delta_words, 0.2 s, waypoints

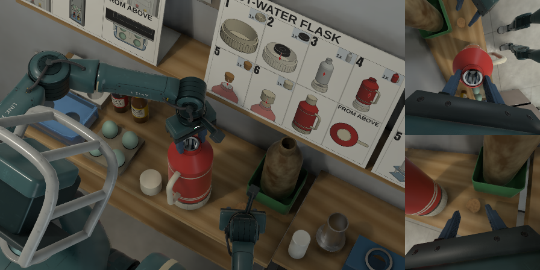R 144 1592 735, 6 80 60, 100 -1 -7, 57. L 9 1405 831, 0 100 1, -85 1 -52, 50. Base. Camera 1665, 2 85 52, 100 -3 0

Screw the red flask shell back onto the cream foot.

R right 1 down 1 away 1 tipaway 0 L left 1 down 11 near 1 cw 30 tipleft 1 close 12
